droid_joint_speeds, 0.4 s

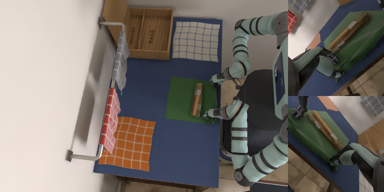R joints 31 38 -65 137 45 -126 123, 318 -94 21, -1 0 -100, 100 0 -1, 0, tips 12 34 106, 20 41 105, 3 42 107. L joints 32 35 -65 133 42 -124 121, 329 84 12, 0 0 -100, -100 0 0, 30, tips 12 -17 105, 18 -60 105, 3 -60 105. Torso joints 235. Base. Camera 506 538 1364, 13 -37 -92, -99 -12 -9

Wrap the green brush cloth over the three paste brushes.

[0.00, 0.00, 0.00, 0.00, 0.00, 0.00, 0.00, 1.00, 0.000, 0.000, 0.000, 0.000, 0.000, 0.000, 0.000, 0.000, 0.000, 0.01, 0.00, 0.01, -0.02, 0.01, 0.02, -0.01, 0.78, -0.001, -0.010, 0.000, 0.000, 0.012, 0.000, 0.000, 0.012, 0.000, 0.000, 0.000, 0.000, 0.000]
